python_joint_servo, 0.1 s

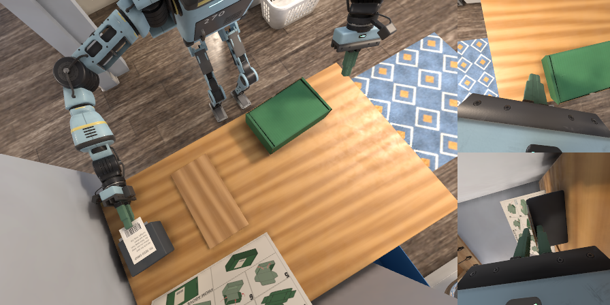R joints 103 79 -91 71 -111 -20 113, 654 -646 924, 100 -1 -3, -3 1 -100, 15. L joints 133 42 -82 103 -97 82 40, 591 165 1010, 43 -17 -89, -37 -93 0, 0. Torso joints 335. Base. Camera 788 -306 1581, -26 6 -96, 49 87 -8
right.servo_j([1.789, 1.375, -1.587, 1.239, -1.929, -0.346, 1.970])
right.gripper.move(0.015)
left.servo_j([2.317, 0.732, -1.436, 1.795, -1.686, 1.425, 0.702])
left.gripper.move(0.000)
torso.move(0.335)
base.move(0.000, 0.000, 0.000)

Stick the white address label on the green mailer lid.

right.servo_j([1.789, 1.374, -1.588, 1.237, -1.931, -0.346, 1.972])
right.gripper.move(0.000)
left.servo_j([2.317, 0.731, -1.436, 1.794, -1.686, 1.425, 0.701])
